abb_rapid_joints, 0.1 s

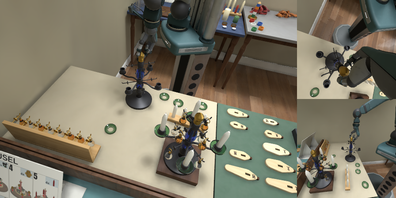R joints -51 11 109 59 -165, 364 342 298, 49 36 -79, -64 -47 -61, 21, tips 15 21 124, 15 72 125, 6 43 74. Torso joints 651. Base. Camera 539 1039 785, -21 -64 -73, -97 23 8
MoveAbsJ [-51.3,11.1,109.5,59.0,-165.0], vmax, fine, tool0;
g_MoveTo 21.4;
Set_thumb [15.3,21.3,124.3];
Set_index [15.3,72.3,125.3];
Set_middle [6.3,43.2,73.6];
Set_torso [651.4];
Set_base [0.0,0.0,0.0];

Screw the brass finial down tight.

MoveAbsJ [-51.3,11.2,109.4,59.0,-164.9], vmax, fine, tool0;
g_MoveTo 16.8;
Set_thumb [15.3,26.3,124.3];
Set_index [15.3,67.3,125.3];
Set_middle [6.2,43.3,73.6];
Set_base [-0.2,0.0,0.0];
